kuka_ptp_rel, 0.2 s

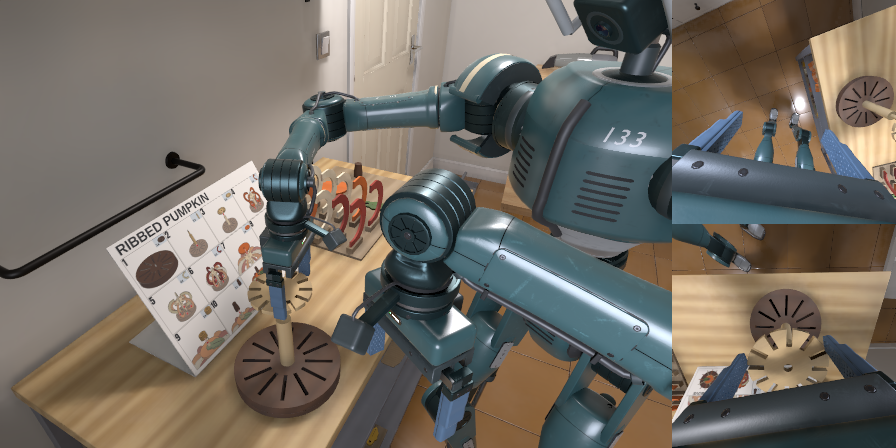R joints 79 44 -81 99 -98 92 100, 476 -198 221, 1 0 -100, 71 70 0, 105. L joints 91 29 -78 93 -89 102 -116, 477 110 327, 0 0 -100, 0 -100 0, 110. Torso joints 469. Base. Camera 686 334 719, -41 -73 -54, -87 49 -1

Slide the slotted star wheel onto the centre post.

R: PTP_REL {A1 -0.40, A2 -0.09, A3 -0.20, A4 -0.13, A5 -0.37, A6 -0.43, A7 -0.02}
R: GRIP(94.5)
